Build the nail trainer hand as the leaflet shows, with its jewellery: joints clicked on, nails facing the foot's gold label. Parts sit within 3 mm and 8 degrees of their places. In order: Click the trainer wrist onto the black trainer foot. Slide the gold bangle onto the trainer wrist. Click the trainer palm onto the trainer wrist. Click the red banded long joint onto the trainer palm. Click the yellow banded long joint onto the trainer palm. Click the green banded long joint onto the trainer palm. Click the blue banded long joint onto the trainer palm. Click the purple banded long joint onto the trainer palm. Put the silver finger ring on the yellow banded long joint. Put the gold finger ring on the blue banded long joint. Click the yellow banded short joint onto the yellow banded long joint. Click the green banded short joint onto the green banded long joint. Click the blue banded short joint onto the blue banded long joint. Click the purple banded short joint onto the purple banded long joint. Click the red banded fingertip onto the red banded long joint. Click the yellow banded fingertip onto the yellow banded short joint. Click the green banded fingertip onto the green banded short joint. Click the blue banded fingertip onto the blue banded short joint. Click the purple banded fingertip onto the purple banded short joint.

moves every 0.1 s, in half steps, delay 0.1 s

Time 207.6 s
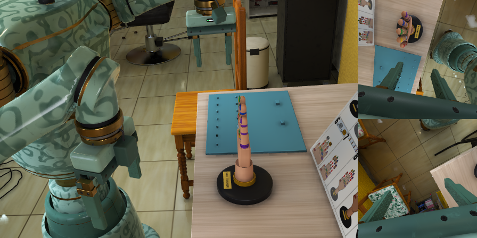C531 R465607366500600500535500594110e399577348 L512597467499600500400499506060e511557537

done
